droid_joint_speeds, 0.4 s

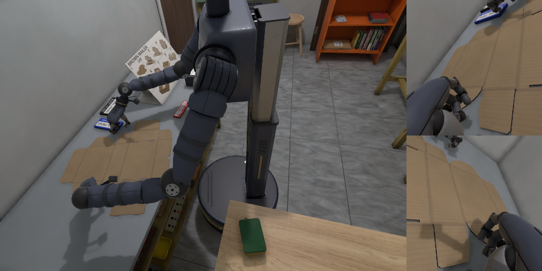R joints 32 15 -33 69 55 -54 -40, 606 -68 787, 7 11 -99, 57 81 13, 30, tips 16 16 107, 16 78 108, 6 44 74, -10 40 66, -21 40 59. L joints 26 30 -13 64 72 -63 -64, 596 298 787, 8 -11 -99, -62 77 -14, 31, tips 16 -15 107, 16 -78 107, 6 -43 74, -10 -40 66, -22 -39 60. Torso joints 745. Base. Camera 54 734 1583, 10 -67 -73, -99 -2 -12

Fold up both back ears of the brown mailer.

[0.07, -0.12, -0.01, -0.39, 0.14, 0.14, -0.32, 0.69, 0.000, 0.000, 0.000, 0.000, 0.000, 0.000, 0.000, 0.000, 0.000, 0.000, 0.000, 0.000, 0.000, 0.000, 0.000, 0.15, -0.13, -0.04, -0.42, 0.05, 0.04, -0.32, 0.68, 0.000, 0.000, 0.000, 0.000, 0.000, 0.000, 0.000, 0.000, 0.000, 0.000, 0.000, 0.000, 0.000, 0.000, 0.000, 0.000, 0.000, 0.000, 0.000]
